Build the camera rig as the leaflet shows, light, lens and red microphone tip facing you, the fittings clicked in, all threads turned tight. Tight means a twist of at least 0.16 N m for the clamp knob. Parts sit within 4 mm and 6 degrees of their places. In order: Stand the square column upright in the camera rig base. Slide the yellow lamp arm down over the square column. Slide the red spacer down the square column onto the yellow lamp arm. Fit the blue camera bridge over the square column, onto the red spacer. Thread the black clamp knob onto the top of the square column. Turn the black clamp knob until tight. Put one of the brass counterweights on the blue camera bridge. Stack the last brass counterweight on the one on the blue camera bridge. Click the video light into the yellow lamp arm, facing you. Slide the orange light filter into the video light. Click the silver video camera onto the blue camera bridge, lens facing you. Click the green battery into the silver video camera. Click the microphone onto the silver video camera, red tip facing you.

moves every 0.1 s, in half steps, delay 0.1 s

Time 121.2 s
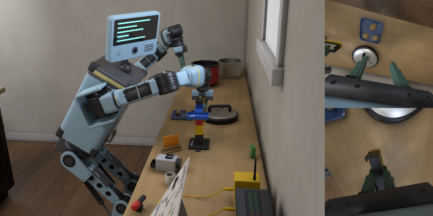C519 R555674709499600495599500484019e508613651 L534627785521598496517500599059e496614847

R500500497506500500500
R499492499506500500500
R499490499506500500500
R500490500
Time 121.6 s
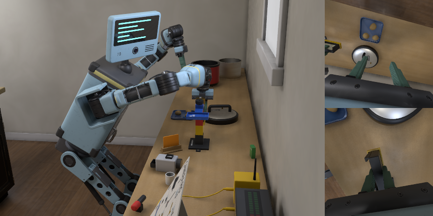C519 R555673709500600498599500484019e508613649 L535627785521598496517500599059e496614847

R500490500503500500500
R500490500
R499492499501500501500
hold
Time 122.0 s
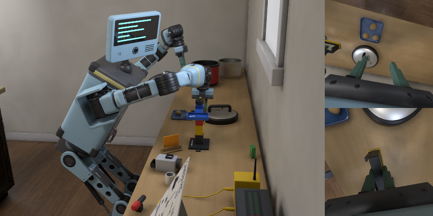C519 R555672709500600501599500484019e507612647 L535627785521598496517500599059e496614847

hold
hold
R499502501496500501500
R500508503494500500515
hold
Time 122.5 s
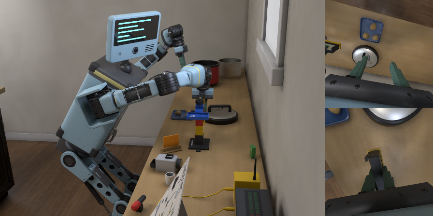C519 R555672709500600500599500484021e507613647 L535627785521598496517500599059e496614847

hold
R500502497
R500500497
R500486500
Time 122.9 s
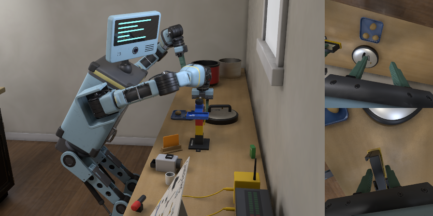C519 R555672709500600499599500484034e507613648 L534627785521598496517500599059e496614847

R500466500
R500446500
R497430497500494500492e487464507
R487410487500468500500e482456496
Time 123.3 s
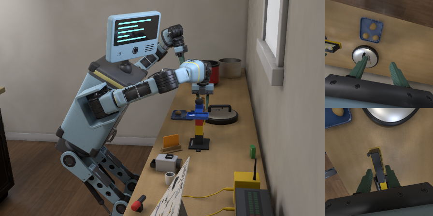C519 R555663709500600499599500484034e506610648 L534627785521598496517500599059e496614847

R476392473500440500500e477456480
R466392455500426500500e473460459
R455406441500422500500e470466442
R440432424500422503500e466478418
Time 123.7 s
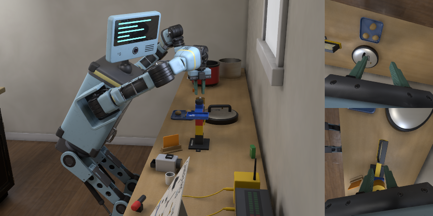C519 R549641701501600499596499529026e501601644 L534627785521598496517500599059e496614847

R430460411500422503500
R428496406500422500500
R428530406499422501500
R429556410500422503500e460552395
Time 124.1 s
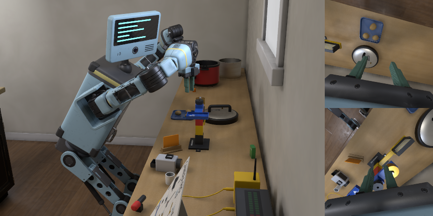C519 R536634685501600500569499573026e493599623 L534627785521598496517500599059e496614847

R435570415500422503500e453558400
R437580421500422503500e450560411
R440584427500422503500
R449582435499428501500
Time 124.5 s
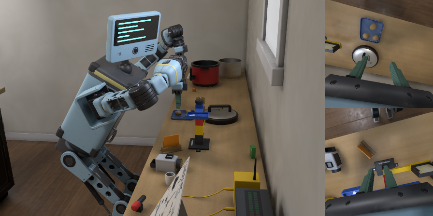C519 R520650664500600500509500600026e483611601 L534627785521598496517500599059e496614847

R457578446499436501500
R469566463499452501500
R480554477501468501500
R491540489501484501500
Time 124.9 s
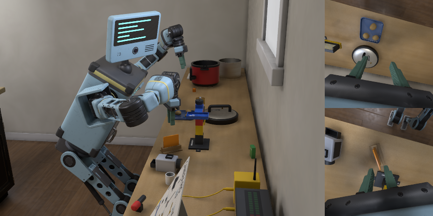C519 R512666654500600500467500594026e473624589 L534627785521598496517500599059e496614847

R499526496
R500516500
R501508501
hold
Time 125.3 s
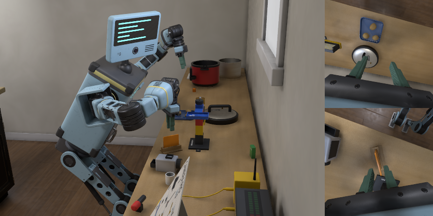C519 R511671653500600500463500593026e471628587 L534627785521598496517500599059e496614847

R500500500
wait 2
R501516499499498499500
R503532497
R501542499500498500500e499512499
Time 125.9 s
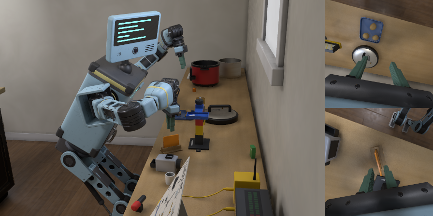C519 R511672653500600500463500593026e472629587 L534627785521598496517500599059e496614847

R500542500
R500532500
R500522500
R500512500
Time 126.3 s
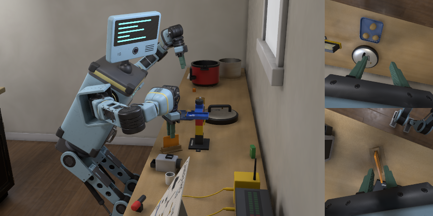C519 R512680652500600500462500592026e471632586 L534627785521598496517500599059e496614847

hold
hold
R500500500500500500474
hold
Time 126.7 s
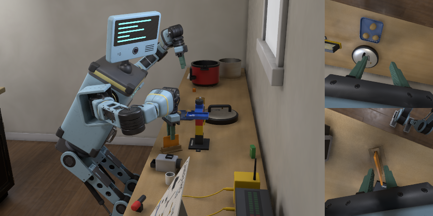C519 R512682652500600500462500592026e471632586 L534627785521598496517500599059e496614847

hold
hold
hold
hold
R500484500
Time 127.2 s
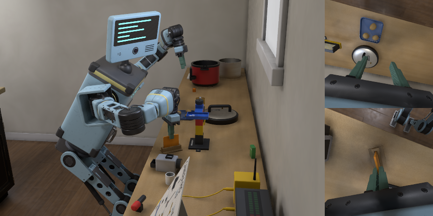C519 R512682652500600500462500592003e471632586 L534627785521598496517500599059e496614847

R499466501500502500500
R492448509500510500500
R480438520499522501500
R465442547500542500500
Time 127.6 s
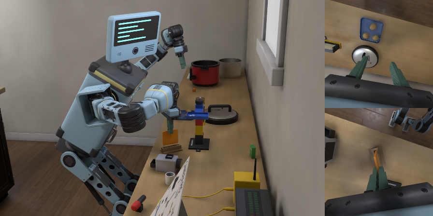C519 R510674654500600500467500594003e472630587 L534627785521598496517500599059e496614847

R454452572500562500500e534448534
R462456592500572500500e551434556
R481456602500574500500
R509454602500576500500
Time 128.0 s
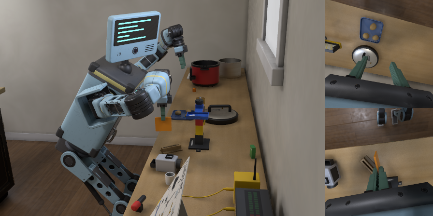C519 R502663670500600499513501599003e479618595 L534627785521598496517500599059e496614847

R536452597501578501500
R558454589503576500500
R574454576501576499500
R587456566500576497500e524456581
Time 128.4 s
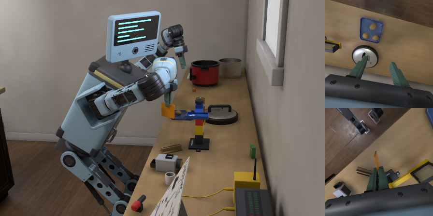C519 R509654689499600500559501581003e491606614 L534627785521598496517500599059e496614847

R595458558500576497500
R601462549500576497500
R605468542500576497500
R602476534501570499500
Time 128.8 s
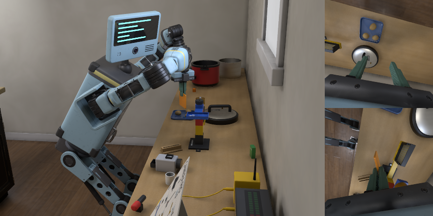C519 R529645702499600499593501536003e497598632 L534627785521598496517500599059e496614847

R595486527501562499500
R576502517500548497500e513504558
R554518508499532499500
R528524503499516499500
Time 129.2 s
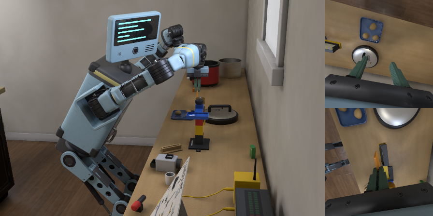C519 R549642709500600500599500487003e501598648 L535627785521598496517500599059e496614847

R510524499
R503516497
R501508499
R500504500
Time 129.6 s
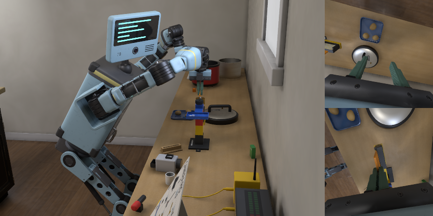C519 R552647709500600499599500483003e502600650 L534627785521598496517500599059e496614847

hold
hold
hold
R499508501
R497516503500498500500
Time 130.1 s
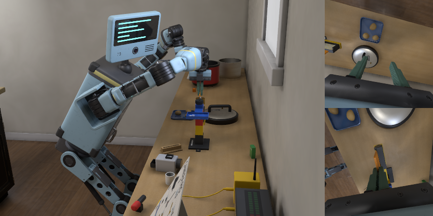C519 R552647709500600499599500483003e502601650 L534627785521598496517500599059e496614847

R497518503
R499516501
R501512499
R504508499
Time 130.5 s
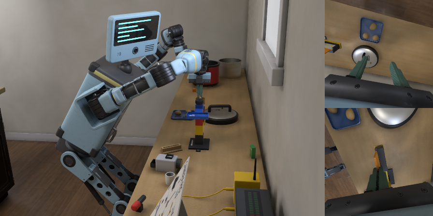C519 R551651709500600499599500484003e503602649 L534627785521598496517500599059e496614847

R503506500
R503506500
R500508500
R500512500
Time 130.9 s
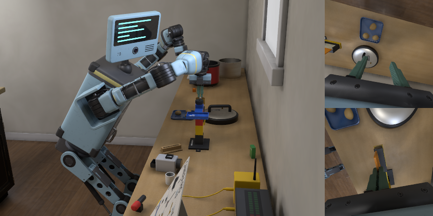C519 R552652709500600499599500484003e504603649 L534627785521598496517500599059e496614847

R500512500
R500508500
hold
hold
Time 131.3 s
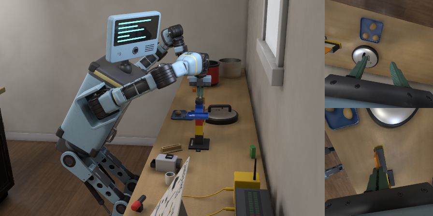C519 R552654709500600499599500484003e504604649 L534627785521598496517500599059e496614847

hold
R500510500
R500522500
R501532499
R501536499e504508499
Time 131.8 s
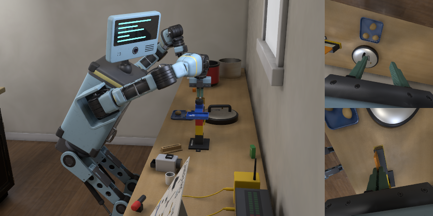C519 R552657709500600499599500484003e504605648 L534627785521598496517500599059e496614847

R500536500
R500528500
R499520499
R499510499
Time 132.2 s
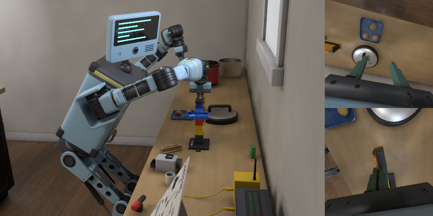C519 R552663709500600499599500484003e505607648 L534627785521598496517500599059e496614847

hold
hold
R500500500500500500515
hold
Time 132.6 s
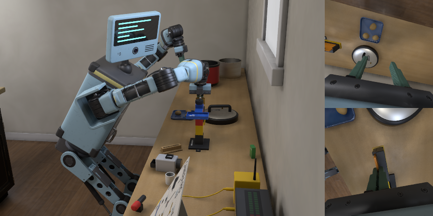C519 R552665709500600499599500484003e505608647 L534627785521598496517500599059e496614847

hold
hold
R501498501
R501484501
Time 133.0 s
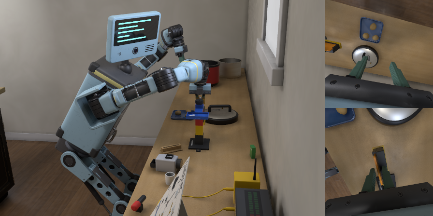C519 R552665709500600499599500484018e505608647 L534627785521598496517500599059e496614847

R500466500500498500500
R496442493500488500500
R491424483500474500540
R481410459500456500540e477462469
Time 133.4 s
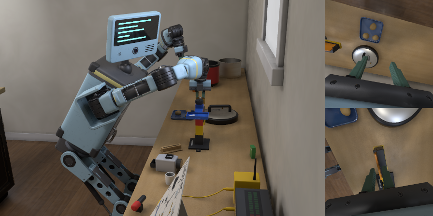C519 R552658709500600499599500488018e504605647 L535627785521598496517500599059e496614847

R469406435500442500540e467458445
R459416414500438500540
R454436401500436500527
R452458390499436501500
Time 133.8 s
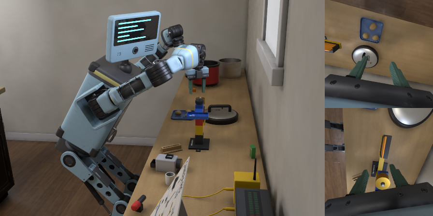C519 R546639696501600500596499527062e498598636 L534627785521598496517500599059e496614847

R449478384500436503500e452512396
R447500383500436503500e447524394
R447516383499436501500e443538396
R449532384499436501500e440548401
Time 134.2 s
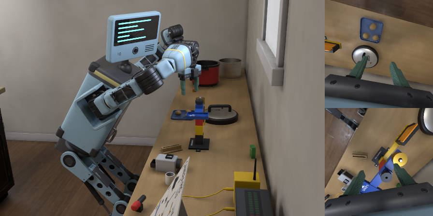C519 R536633674501600500577499564075e488600613 L535627785521598496517500599059e496614847

R450544386500438503500e435556407
R450552388500452503500e426560413
R452558393499468501500e421556424
R453562397500484500500
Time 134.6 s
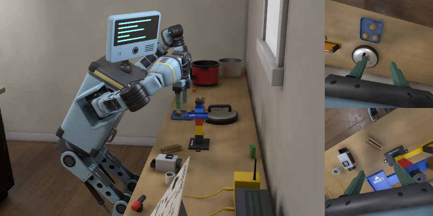C519 R525640649500600500539499592075e473612593 L534627785521598496517500599059e496614847

R453566400
R454570401
R457572404
R462570414
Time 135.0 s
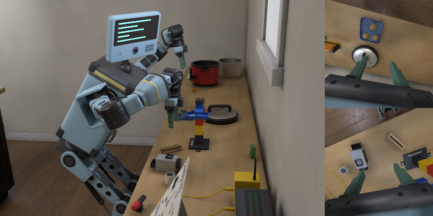C519 R513656623501600501530499595075e453624579 L534627785521598496517500599059e496614847

R467564428
R476558448
R486550466
R494536483
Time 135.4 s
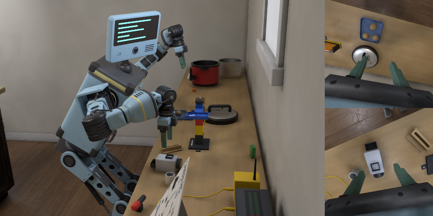C519 R506670607500600500530500595075e438633575 L534627785521598496517500599059e496614847

R497526494
R500516500
R501508501
R501502501
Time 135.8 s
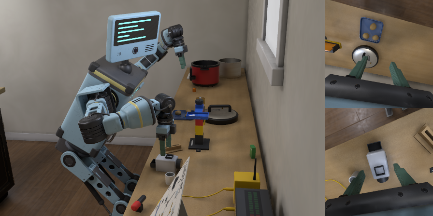C519 R505677605500600500530500595075e435635575 L534627785521598496517500599059e496614847

hold
R500500500
hold
R500502500
R501512499
R503526497
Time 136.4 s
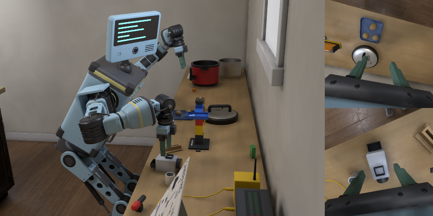C519 R505677605500600500530500595075e435635575 L534627785521598496517500599059e496614847

R503538497
R503546497
R501544499
R500536500
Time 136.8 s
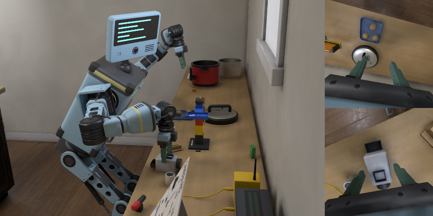C519 R506686604500600500530500595075e434637575 L534627785521598496517500599059e496614847

R500526500
R500518500
R500510500
hold
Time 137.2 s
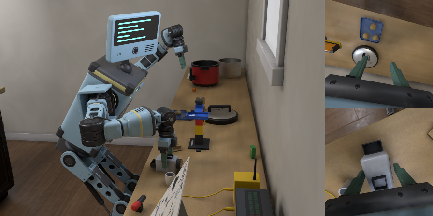C519 R506691604500600500530500595075e434638575 L534627785521598496517500599059e496614847

hold
R500500500500500500469
hold
hold
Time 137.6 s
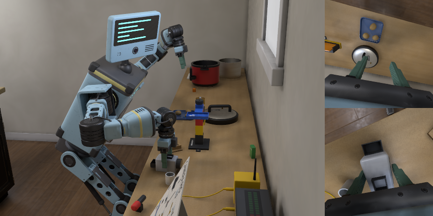C519 R506692604500600500530500595066e434638575 L534627785521598496517500599059e496614847

hold
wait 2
R500482500
R500464500500494500500
R503444503500474500500e507482501 Le501500499
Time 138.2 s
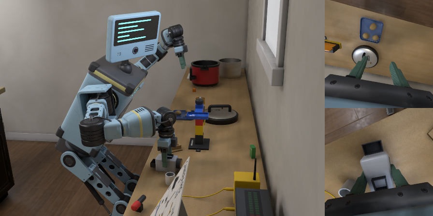C519 R506690604500600500530500595055e434638575 L535627785521598496517500599059e496614847

R506430506500450500500
R510420510500434500500
R511418511500424500500
R514416511500422500500
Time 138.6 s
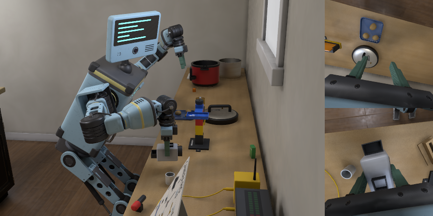C519 R507676606500600500497500600055e437634575 L534627785521598496517500599059e496614847

R516416513500420500500
R517418517500420500500e540466511
R518418518499422499500e538462513
R520418517499422499500e541464515
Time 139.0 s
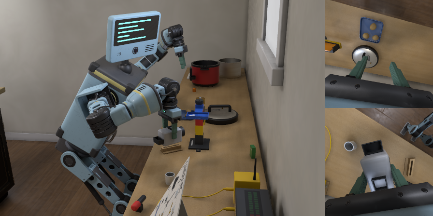C519 R510658609500600501441499581055e444629577 L535627785521598496517500599059e496614847

R521420518500420500500e542468517
R524422524500420500500e543454522
R527422527500422500500e533438527
R530426527500422500500e530430532
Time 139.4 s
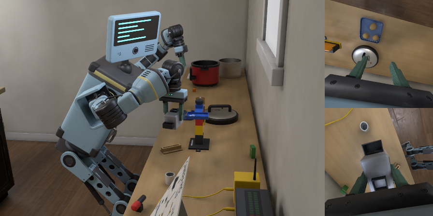C519 R514642612500600501408500540055e454620581 L534627785521598496517500599059e496614847

R534428531500420500500e530432538
R540434537499420499500e536436544
R544442541499422499500e540444548
R551456548501422499500e548458548
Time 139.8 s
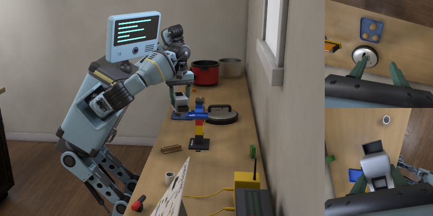C519 R522625620499600500403499474055e461605589 L534627785520598496517500599059e496614847

R555476552501420499500e555476546
R557506554500420500500e555494541
R554530548499422499500e552510532
R543546539500428500500e538520518
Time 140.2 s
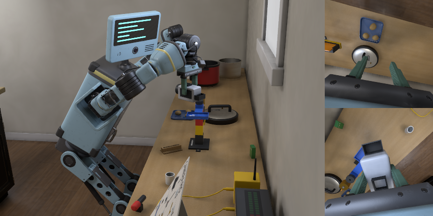C519 R532619630500600500429500429055e473599599 L534627785521598496517500599059e496614847

R530552527501436499500e525524506
R517550517501452499500
R509542508500470500500
R504532504500486500500
